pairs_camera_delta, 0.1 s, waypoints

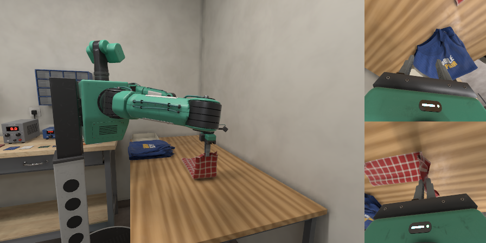R 136 177 944, -3 98 22, 22 22 -95, 8. L -95 5 1443, -1 99 16, -55 13 -83, 60. Base. Camera 477, 1 -99 -15

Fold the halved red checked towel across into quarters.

R: position x=-10 y=-26 z=+36 rotation rx=+1.4 ry=+0.0 rz=+0.2 grip=+1 | L: position x=+0 y=+0 z=+0 rotation rx=+0.0 ry=+0.3 rz=+0.0 | base forward=+0 left=+0 turn_left=+0.0
